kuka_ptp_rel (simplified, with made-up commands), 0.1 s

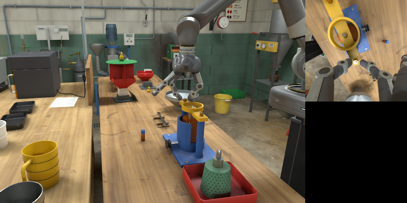R joints 45 18 23 112 -25 60 0, 500 -202 203, 0 0 -100, 84 -54 0, 22, tips 0 -23 176, 30 124 157, 0 22 178, -30 122 159. Torso joints 813. Camera 982 648 486, -35 -89 -30, -93 37 0

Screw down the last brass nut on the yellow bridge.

PTP_REL {A1 1.35, A2 0.20, A3 1.67, A4 0.02, A5 -0.77, A6 0.12, A7 -10.61}
GRIP(20.1)
SET_thumb({thumb_x 0.0, thumb_y 1.5, thumb_z 0.1})
SET_middle({middle_x 0.0, middle_y -1.4, middle_z 0.1})
